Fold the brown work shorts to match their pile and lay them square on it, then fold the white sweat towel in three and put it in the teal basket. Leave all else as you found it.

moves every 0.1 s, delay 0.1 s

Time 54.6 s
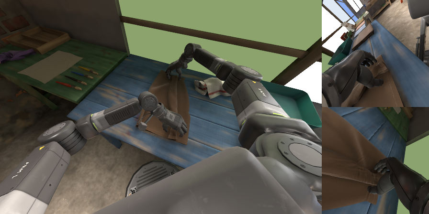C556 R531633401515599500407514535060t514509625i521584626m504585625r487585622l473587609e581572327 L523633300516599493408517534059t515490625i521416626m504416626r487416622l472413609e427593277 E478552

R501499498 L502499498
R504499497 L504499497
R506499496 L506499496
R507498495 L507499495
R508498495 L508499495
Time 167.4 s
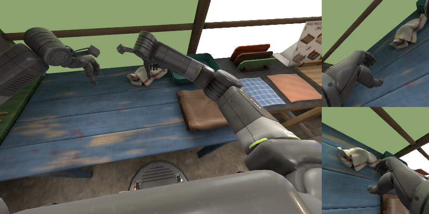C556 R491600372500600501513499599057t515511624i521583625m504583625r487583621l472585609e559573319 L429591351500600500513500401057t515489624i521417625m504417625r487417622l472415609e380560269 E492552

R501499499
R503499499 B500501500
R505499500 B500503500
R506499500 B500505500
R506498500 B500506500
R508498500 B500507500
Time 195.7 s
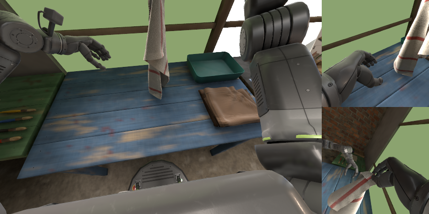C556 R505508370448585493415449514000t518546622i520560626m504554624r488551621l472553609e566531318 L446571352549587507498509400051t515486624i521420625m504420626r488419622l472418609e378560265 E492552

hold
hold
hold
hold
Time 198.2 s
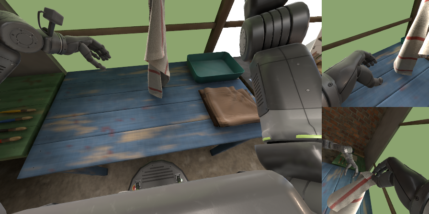C556 R505508370448585493415449515000t518546622i520560626m504554624r488551621l472553609e566531318 L446571352549587507498509400051t515486624i521420625m504420626r488419622l472418609e378560265 E492552

R491499495500506500500e506509502 L495502497499499502500
R491499495500506500500 L495503497
R491499495500506500500 L495502497500499502500
R491499496500507501500 L496503497500499502500
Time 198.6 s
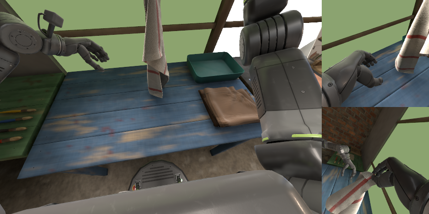C556 R500508369448585498417450522000t517546622i520560626m504554624r488551621l472553609e568535319 L444572351547588507499508400051t515486624i521420625m504420626r488419622l472418609e377560264 E492552

R491499496500507501500 L496503498499499503500
R491500496500508500500 L496503498499499503500
R492499495500508500500 L496502498
R492499495500508500500 L495503497500500502500
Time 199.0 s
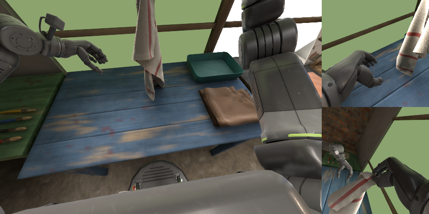C556 R497508368448585502419449530000t517546622i520560626m504555624r488551621l472553609e569538319 L442574351544589506500507400051t515486624i521420625m504420626r488419622l472418609e377560263 E492552

R492499495500508500500 L495504497499499503500
R492499495500508500500 L495504497499499503500
R492500495500509500500 L496504497499499503500
R492500496500509501500 L496504497499499503500
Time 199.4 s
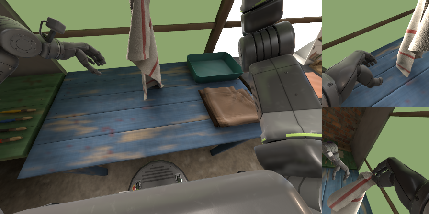C556 R493509367448585509424450541000t517546622i520560626m504555624r488551621l472553609e570540320 L439576350541591506501506400051t515486624i521420625m504420626r488419622l472418609e376560262 E492552

R493500495500509501500 L496504497499499503500
R494499495500510501500 L496505497499499504500
R495500495501510500500 L497506497499499504500
R496500496501511500500 L497506497499499504500
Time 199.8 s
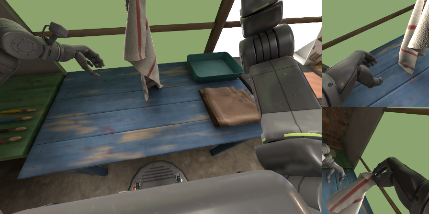C556 R490509366449585515429449549000t517546622i520560626m504555624r488551621l472553609e571541320 L437579349537593505502504400051t515486624i521420625m504420626r488419622l472418609e376560261 E492552

R497500496500511500500 L497506497499499503500
R498500496499511500500e506496498 L498506497499499503500
R500502496498510499500 L498506498499499504500
R501503497497508498500 L499506498499498504500
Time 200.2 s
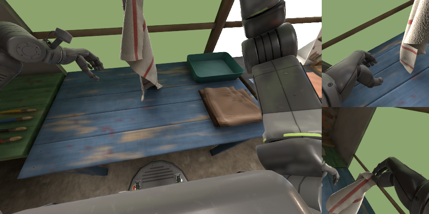C556 R488510365452585522438450560000t517546622i520560626m504555624r488551621l472553609e573541319 L436582348533594504503503400051t515486624i521420625m504420626r488419622l472418609e376560261 E492552

R502505498496507497500 L500507498499498504500
R502507497495506497500 L500508498499499504500
R502510497494507497500 L501508498499499504500
R503512498494507496500 L502508498500499504500
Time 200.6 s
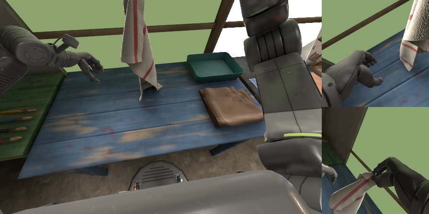C556 R489513364458588521442456568000t517546622i520560626m504555624r488551621l472553609e573539319 L435585348527596503505502400051t515486624i521420625m504420626r488419622l472418609e376561261 E492552

R504512498495507496500 L502508498500499504500
R504512498495506497500 L502508498499499503500i500501500r500501500
R505513499496505497500 L503508498499499503500
R507513500497503496500 L504509498500499503500
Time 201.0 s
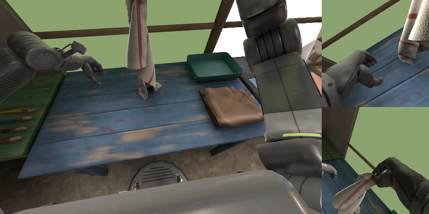C556 R490518364464592518447464577000t517546622i520560626m504555624r488551621l472553609e573538319 L435589347523597503507501400051t515486624i521420625m504420626r488419622l472418609e376561262 E492552

R510514501498502496500 L504509498500499503500
R513514501499502496500 L504509498500499503500t500499500m500501500
R516514501499502496500 L505509498499499503500
R517514501499502496500 L506509498499499504500
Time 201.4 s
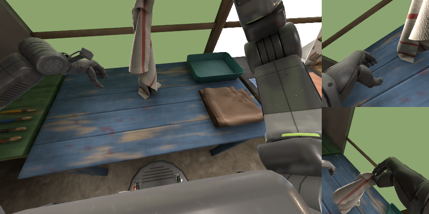C556 R495525365471594517448469579000t517546622i520560626m504555624r488551621l472553609e576541319 L436594347518598503508501400050t515486624i521420625m504421626r488420622l472418609e377563263 E492552

R518515501499502497500 L506509499
R518515501499502497500 L506509499500499503500l500501500
R518515502499502497500 L506509499500499503500e503500506
R517514501499502497500 L506508499500499503500
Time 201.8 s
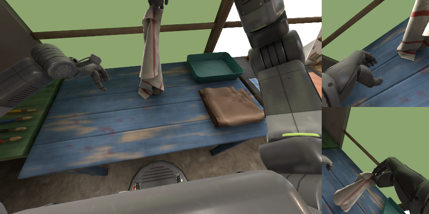C556 R501531365475595517448472581000t517546622i520560626m504555624r488551621l472553609e580544318 L438597347514599502510501400050t515486624i521420625m504421626r488420622l472418609e378564265 E492552

R516515501499502497500 L506508499500499503500
R515513501499501497500 L507508499499499503500t500499500r500501500
R515514501499501497500 L507508499i500501500
R514514501500501497500 L507508499499499502500
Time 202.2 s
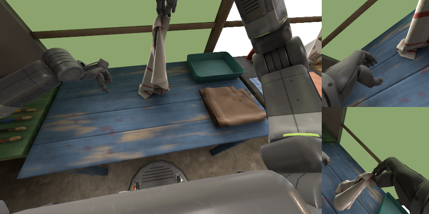C556 R507537366479597516449476583000t517546622i520560626m504555624r488551621l472553609e585547317 L440601347510599501511500401049t515485624i521420625m504421626r488420622l472419609e380564267 E492552

R513514501500501497500 L507508499500499503500
R513513501500501497500 L507507499m500501500
R513513501e510505496 L507507499500500502500
R513512502500501498500e512504495 L507507500499499502500
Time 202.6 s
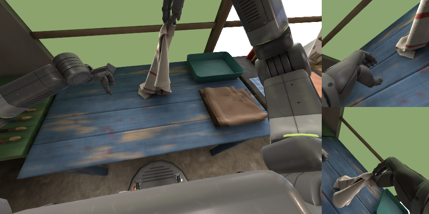C556 R512543367483597516449478583000t517546622i520560626m504555624r488551621l472553609e589550315 L442604346508600501512500401048t515485624i521421625m504421626r488421622l472419609e381566270 E492552

R512512502499501498500 L507507500499499502500
R512513501499501498500 L507507500500499502500t500499500r500501500
R511512501500501498500 L507506499500500502500i500501500
R511511501500501498500 L507506499500500502500
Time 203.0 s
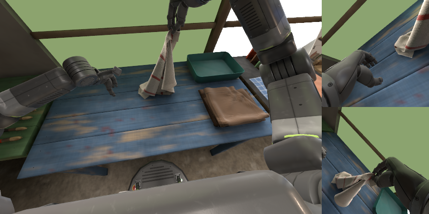C556 R517549368486598515450480584000t517546622i520560626m504555624r488551621l472553609e593552314 L445608347505600500513500401048t515485624i521421625m504422626r488421622l472419609e384567272 E492552

R510510501500501498500 L507506499
R510511501 L507506499500499502500
R510511502500501498500 L507505500
R510510502 L507505500500499502500l500501500
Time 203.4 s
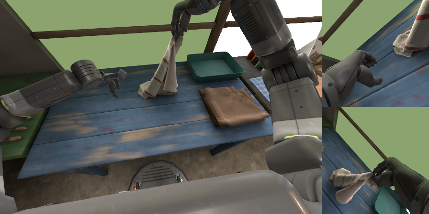C556 R522554369489598515450481585000t517546622i520560626m504555624r488551621l472553609e597555312 L448611347502600500514500401047t515484624i521422625m504422626r488421622l472419609e386569275 E492552

R510510501499501498500 L507505500
R510509501 L506505499500500501500
R506505500500500499500 L504502499500500501500
hold
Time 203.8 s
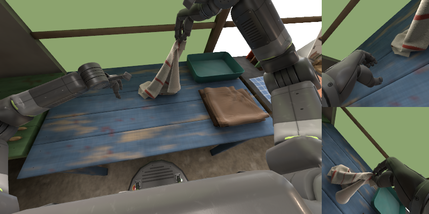C556 R525558370491598515451483585000t517546622i520560626m504555624r488551621l472553609e599557310 L450613347500600500514500401047t515484624i521422625m504422626r488421622l472420609e388570277 E492552

hold
hold
hold
hold
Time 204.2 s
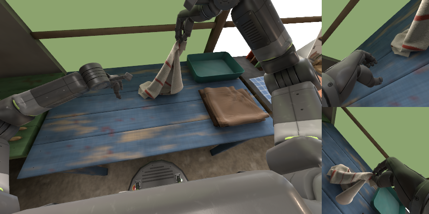C556 R525558370491598515451483585000t517546622i520560626m504555624r488551621l472553609e599557310 L450613347500600500514500401047t515484624i521422625m504422626r488421622l472420609e388570277 E492552

hold
R499499498 L500499499
hold
hold
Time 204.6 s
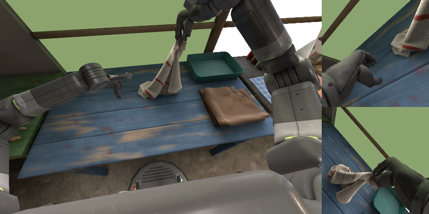C556 R525558370491598515451483585000t517546622i520560626m504555624r488551621l472553609e599557310 L450613347500600500514500401047t515484624i521422625m504422626r488421622l472420609e388570277 E492552

hold
hold
hold
hold
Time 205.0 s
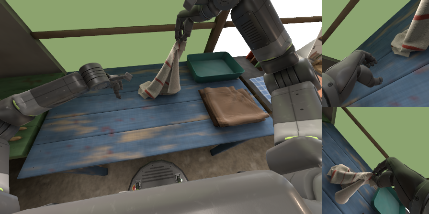C556 R525558370491598515451483585000t517546622i520560626m504555624r488551621l472553609e599557310 L450613347500600500514500401047t515484624i521422625m504422626r488421622l472420609e388570277 E492552

hold
hold
hold
hold
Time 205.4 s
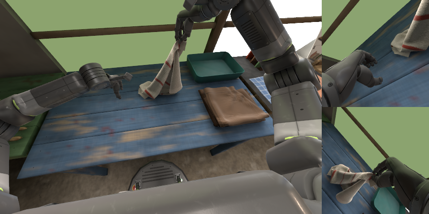C556 R525558370491598515451483585000t517546622i520560626m504555624r488551621l472553609e599557310 L450613347500600500514500401047t515484624i521422625m504422626r488421622l472420609e388570277 E492552

hold
hold
hold
hold
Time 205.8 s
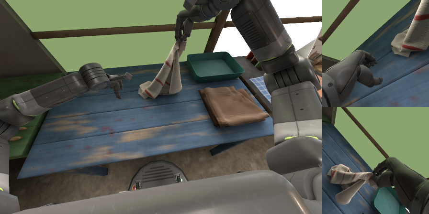C556 R525558370491598515451483585000t517546622i520560626m504555624r488551621l472553609e599557310 L450613347500600500514500401047t515484624i521422625m504422626r488421622l472420609e388570277 E492552

hold
hold
hold
hold
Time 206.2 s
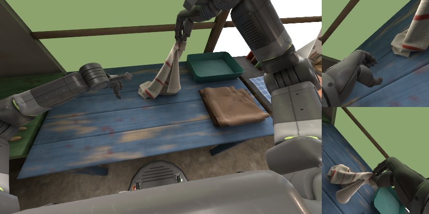C556 R525558370491598515451483585000t517546622i520560626m504555624r488551621l472553609e599557310 L450613347500600500514500401047t515484624i521422625m504422626r488421622l472420609e388570277 E492552

hold
hold
hold
hold
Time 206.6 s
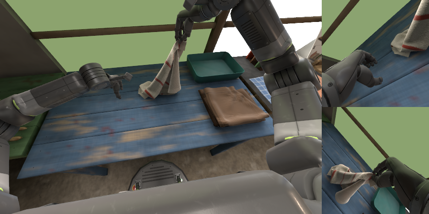C556 R525558370491598515451483585000t517546622i520560626m504555624r488551621l472553609e599557310 L450613347500600500514500401047t515484624i521422625m504422626r488421622l472420609e388570277 E492552

hold
hold
hold
hold
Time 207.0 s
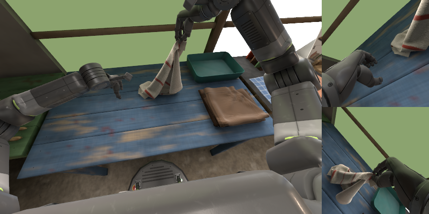C556 R525558370491598515451483585000t517546622i520560626m504555624r488551621l472553609e599557310 L450613347500600500514500401047t515484624i521422625m504422626r488421622l472420609e388570277 E492552

hold
hold
hold
hold
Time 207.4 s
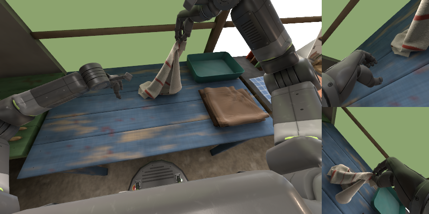C556 R525558370491598515451483585000t517546622i520560626m504555624r488551621l472553609e599557310 L450613347500600500514500401047t515484624i521422625m504422626r488421622l472420609e388570277 E492552

hold
hold
hold
hold
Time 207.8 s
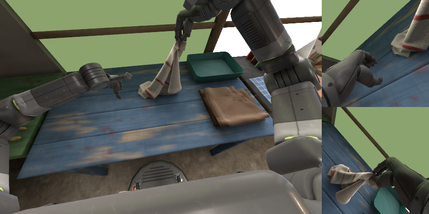C556 R525558370491598515451483585000t517546622i520560626m504555624r488551621l472553609e599557310 L450613347500600500514500401047t515484624i521422625m504422626r488421622l472420609e388570277 E492552

hold
hold
hold
hold
